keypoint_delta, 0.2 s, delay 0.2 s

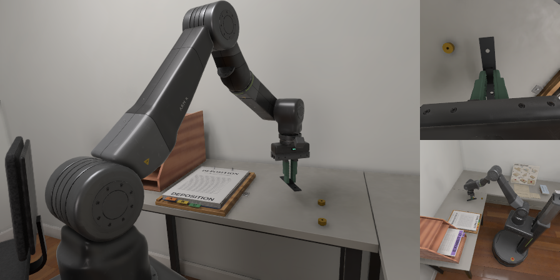R 241 346 849, 0 100 0, -99 0 -12, 11. Base. Camera 1209, -1 23 97, 100 6 0

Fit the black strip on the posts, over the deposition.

R425501565486500506512500497 B500500500
